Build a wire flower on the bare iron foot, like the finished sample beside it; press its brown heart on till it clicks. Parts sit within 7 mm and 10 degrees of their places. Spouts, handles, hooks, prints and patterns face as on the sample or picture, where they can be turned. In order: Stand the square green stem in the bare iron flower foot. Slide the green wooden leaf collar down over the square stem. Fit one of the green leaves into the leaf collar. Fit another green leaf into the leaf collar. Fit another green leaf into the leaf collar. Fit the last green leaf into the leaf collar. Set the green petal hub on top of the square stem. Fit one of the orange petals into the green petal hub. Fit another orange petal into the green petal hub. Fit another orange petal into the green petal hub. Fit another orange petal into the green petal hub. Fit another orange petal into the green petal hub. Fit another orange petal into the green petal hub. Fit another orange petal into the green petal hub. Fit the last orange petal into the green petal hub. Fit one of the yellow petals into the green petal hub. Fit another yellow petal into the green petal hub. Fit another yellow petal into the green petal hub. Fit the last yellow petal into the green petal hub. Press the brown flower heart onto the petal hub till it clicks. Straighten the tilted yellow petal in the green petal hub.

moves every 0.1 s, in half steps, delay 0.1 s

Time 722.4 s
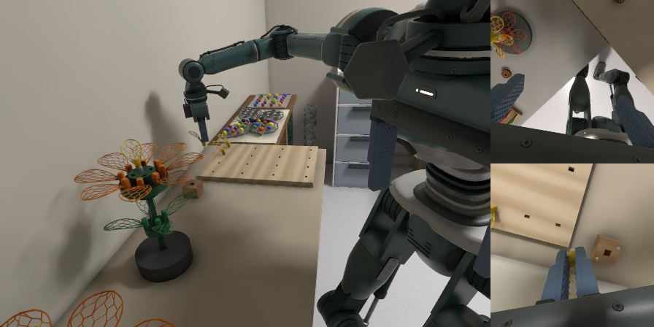C528 R458589475503600502537501407010e522528503 L534544305500600500471500596110e599476271

R477422388498418501500
R479420387498416501500
R482418389498416501500
R484418390498416499500e441466442
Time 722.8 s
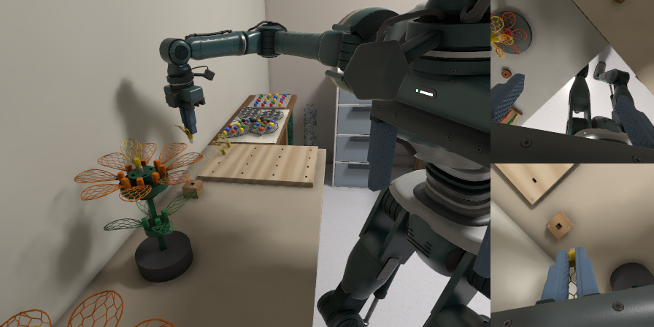C528 R454574455501600503579501439010e513525497 L534544305500600500470500596110e599476271

R484418390498418499500e443460435
R485420387498420501500e445456427
R485428386498424501500
R484436382500428500500
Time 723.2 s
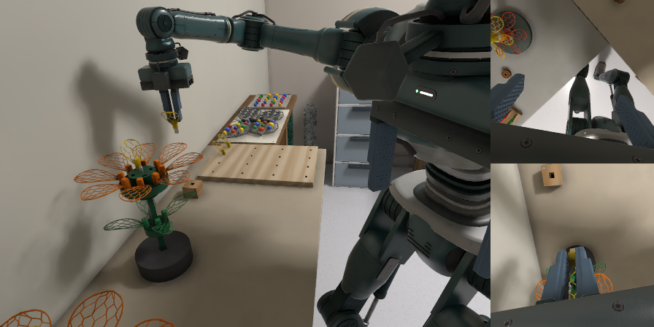C528 R450555428500600501600500503010e498515478 L534544305500600500470500596110e599476271

R479456373499434498500
R476476369498442499500
R472502379498456501500
R472522398498468501500e477498407
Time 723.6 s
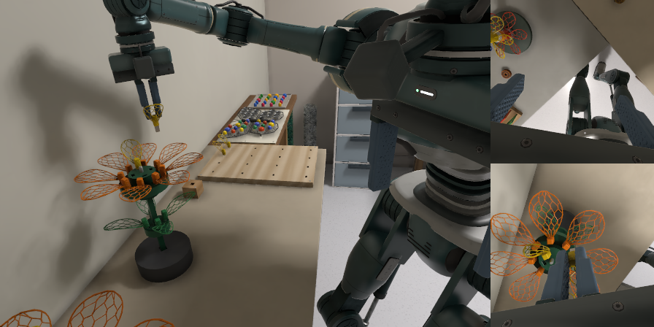C528 R446546405500600501590499543010e490512461 L534544305500600500470500596110e599476271

R478542432
R488554468501496502500
R495558491
R498548499
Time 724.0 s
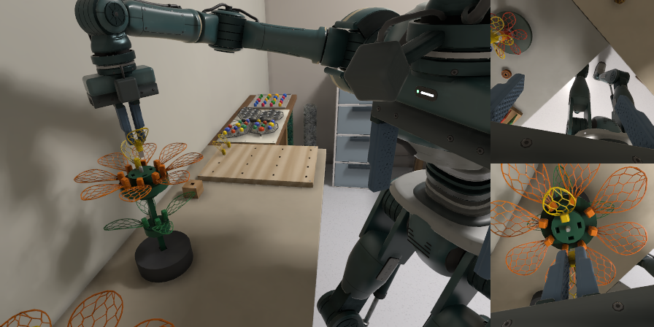C528 R442555389500600501583500556010e486515447 L534544305500600500470500596110e599476271

R498528501
hold
hold
hold
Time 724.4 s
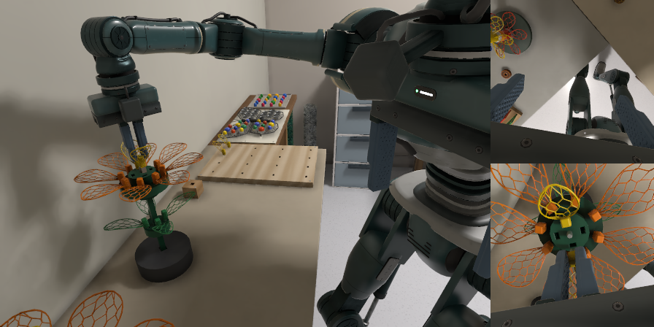C528 R441560389499600501583500556010e486517447 L534544305500600500470500596110e599476270

R499502502
R499506502
R497510503
R497512503
R499512502
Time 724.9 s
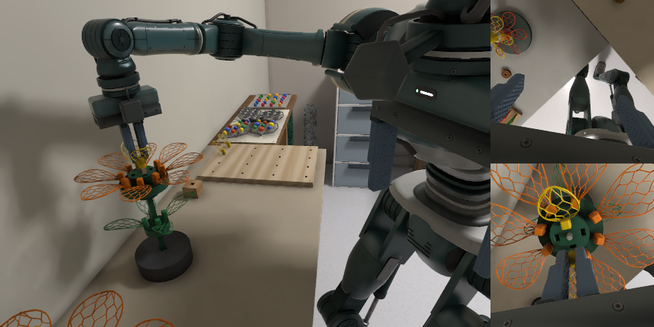C528 R441561389499600501583500556010e486517448 L534544305500600500470500596110e599476270

R501512502
R500512500
R500512500
R500512500
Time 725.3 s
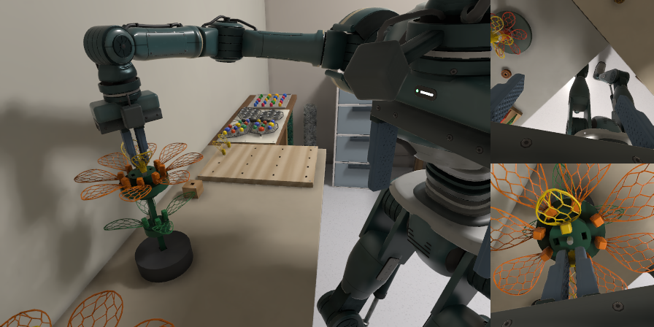C528 R441564390499600501583500556010e485519448 L534544305500600500470500596110e599476270

R500512500
R500508500
hold
R498500501
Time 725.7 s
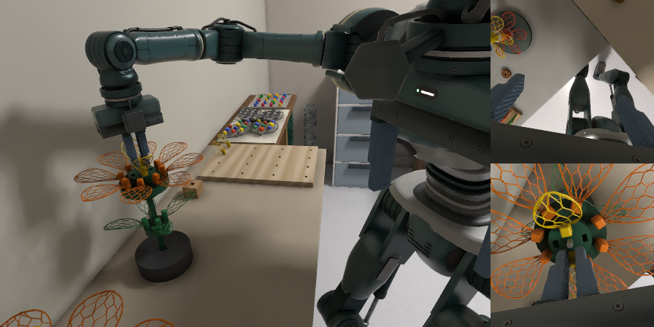C528 R441566389499600500583500556010e485520448 L534544305500600500470500596110e599476270

hold
R500500500
hold
hold
